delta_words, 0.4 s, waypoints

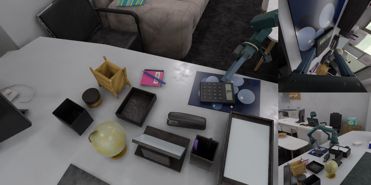R 251 634 519, -68 45 -58, -5 -82 -57, 62. Camera 682, -13 78 61, 99 17 0

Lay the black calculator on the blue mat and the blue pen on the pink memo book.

R right 14 up 43 away 19 tipaway 0
